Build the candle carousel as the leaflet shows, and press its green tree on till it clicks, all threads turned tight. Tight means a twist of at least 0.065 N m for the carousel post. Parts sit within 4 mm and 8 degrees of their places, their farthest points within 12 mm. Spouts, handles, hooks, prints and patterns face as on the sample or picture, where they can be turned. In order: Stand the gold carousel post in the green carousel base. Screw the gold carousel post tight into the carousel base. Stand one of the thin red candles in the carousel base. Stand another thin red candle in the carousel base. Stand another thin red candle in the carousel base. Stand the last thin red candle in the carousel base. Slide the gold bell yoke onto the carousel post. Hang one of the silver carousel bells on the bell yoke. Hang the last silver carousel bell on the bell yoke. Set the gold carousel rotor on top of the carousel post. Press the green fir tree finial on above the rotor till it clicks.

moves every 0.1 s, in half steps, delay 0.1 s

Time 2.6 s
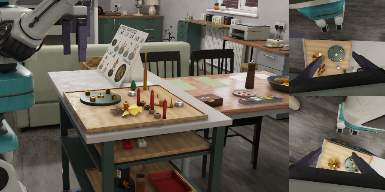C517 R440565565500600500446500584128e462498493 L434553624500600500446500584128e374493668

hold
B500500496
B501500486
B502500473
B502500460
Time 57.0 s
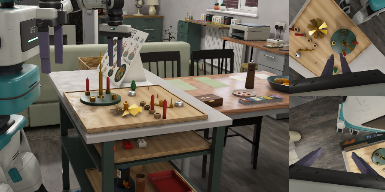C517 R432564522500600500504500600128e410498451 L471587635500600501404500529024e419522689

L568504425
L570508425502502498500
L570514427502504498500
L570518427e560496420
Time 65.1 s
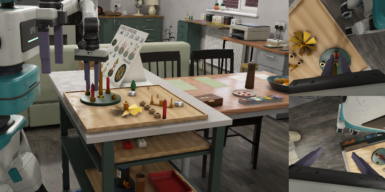C517 R432564522500600500504500600128e410498450 L448608617500600506401499515024e428521683

L504440498
L511426493500498500500
L529432482500494500500e504464480
L552448472500490500500e521464465
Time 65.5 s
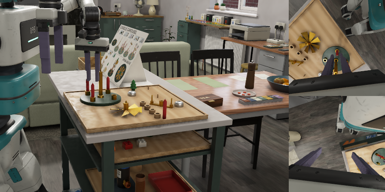C517 R432564522500600500504500600128e410498451 L449596616500600505401500514024e425517683

L575466462498486500500e538472451
L590482453498482500500
L596494449498482500500
L596502449498482498500
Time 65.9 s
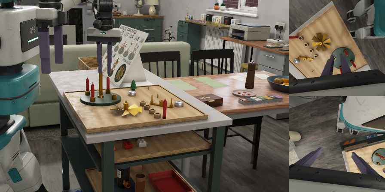C517 R432564522500600500504500600128e410498451 L464588608500600504400499504024e433511673

L596510451496480498500
L596514451496480498500e549510432
L598518451498482498500e546512425
L598520449498482498500e544520421
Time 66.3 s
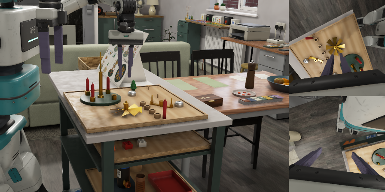C517 R432564522500600500504500600128e410498451 L485589597499600502401499489024e445512657

L596522451498480496500
L596524453498482496500
L592526455498486496500
L584528456498490498500
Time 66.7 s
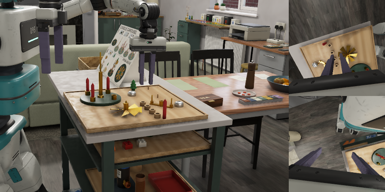C517 R432564522500600500504500600128e410498451 L505593586499600501403499475024e454518639

L565524467498494498500
L544518479
L525512492500498496500
L512510497
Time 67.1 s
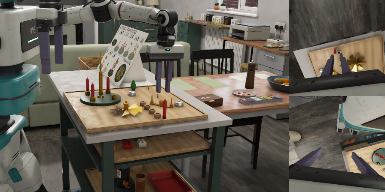C517 R432565522500600500504500600128e410498451 L519598578499600500404499470024e458527621

L506506498
hold
hold
hold
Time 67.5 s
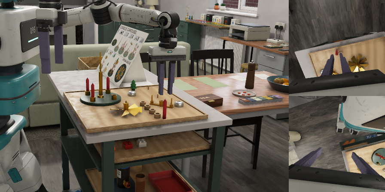C517 R432565522500600500504500600128e410498451 L521599577500600500405500470024e459529619

hold
L502518502
L502534502
L502546502
L500546500
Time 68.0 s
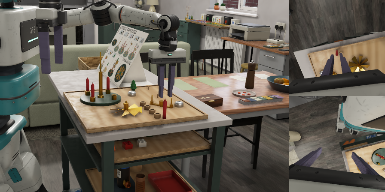C517 R432565522500600500504500600128e410498450 L521602578500600500405500470024e459530620

L498538500
L498526500
hold
L502502500
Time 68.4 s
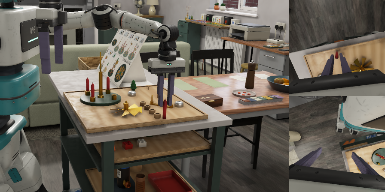C517 R432565522500600500504500600128e410498450 L521611578500600500405500470024e460534620

L502500500500502500476
hold
hold
hold
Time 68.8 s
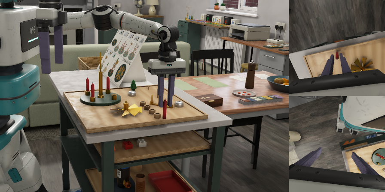C517 R432565522500600500504500600128e410498450 L521611578500600500404500471021e460535620

hold
hold
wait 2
L500482500
L498464500
